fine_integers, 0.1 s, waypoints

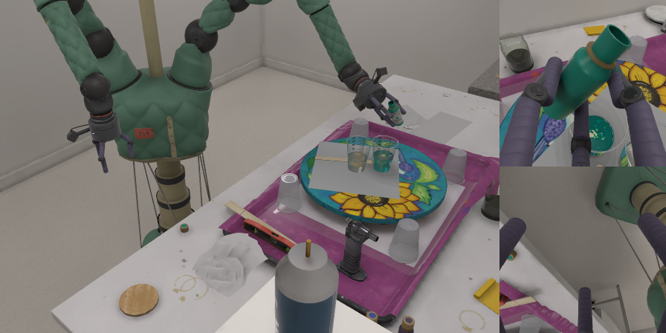R 440 -99 1044, 0 0 -100, -65 -76 0, 100. L 408 768 1122, 90 36 -24, 43 -77 47, 43. Camera 1641 244 1804, -83 5 -56, 8 100 -3
43973,-9919,104436,-29483,10824,80,10025,40779,76775,112221,21767,10363,18900,4321

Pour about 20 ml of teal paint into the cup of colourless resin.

44050,-9980,104398,-29478,10822,80,10025,45147,68416,113221,19236,10689,16918,3760
